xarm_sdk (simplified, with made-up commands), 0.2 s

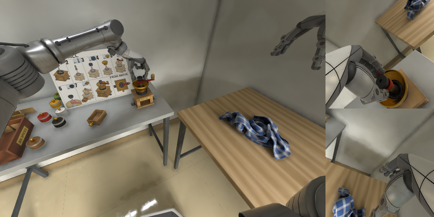R 442 -497 353, -1 0 -100, 100 0 -1, 104, tips 9 -10 133, 25 112 135, 7 113 135, -11 113 131. L 751 -2 175, 0 0 -100, -15 99 0, 36, tips 14 -25 134, 26 -76 136, 6 -77 135, -11 -43 70. Base. Camera 137 -18 491, 72 -13 -68, -18 -98 0
right.set_servo_cartesian([442.2, -497.1, 352.8, -179.7, -0.2, 90.1])
right.set_gripper_position(850)
right.move_thumb(8.8, -10.0, 133.1)
right.move_index(24.9, 112.3, 134.9)
right.move_middle(6.5, 112.7, 135.3)
right.move_ring(-11.4, 113.1, 131.3)
left.set_servo_cartesian([750.5, -1.7, 175.3, -179.9, 0.0, -171.6])
left.set_gripper_position(291)
left.move_thumb(14.3, -24.6, 134.4)
left.move_index(26.2, -75.9, 135.6)
left.move_middle(6.3, -76.6, 135.4)
left.move_ring(-10.6, -43.2, 70.1)
base.move(0.0, 0.0, 0.0)

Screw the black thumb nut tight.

right.set_servo_cartesian([441.9, -496.8, 353.1, -179.7, -0.2, 90.1])
right.move_thumb(8.8, -9.9, 133.1)
right.move_index(24.9, 112.2, 134.9)
right.move_ring(-11.4, 113.0, 131.4)
left.set_servo_cartesian([750.2, -1.6, 175.0, -180.0, -0.1, -156.2])
left.set_gripper_position(290)
left.move_thumb(14.7, -24.4, 134.4)
left.move_index(25.2, -76.0, 135.6)
left.move_middle(6.3, -76.9, 135.4)
left.move_ring(-10.6, -43.2, 71.1)
base.move(-0.1, -0.1, 0.0)
